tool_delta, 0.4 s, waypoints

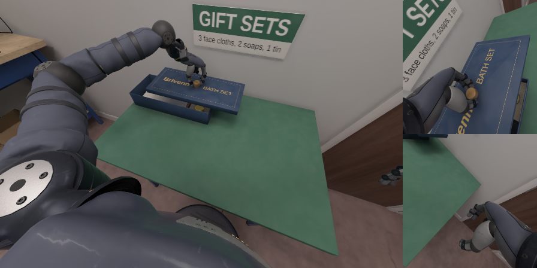R 466 340 62, -2 100 -5, 16 6 99, 60, tips 15 9 124, 24 84 126, 6 84 125, -10 41 66, -21 39 60. L -21 356 539, 0 100 0, -86 0 -51, 22, tips 16 -26 124, 24 -64 126, 7 -63 125, -10 -43 56, -22 -42 51. Base. Camera 494, 0 81 58, 100 0 0

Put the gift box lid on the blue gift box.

R500500500500500500501t500500500i500501499m500501499r500500500l501500499 L444565499499499500486t501486496i499509497m500506498r500501501l501501501 B500500500
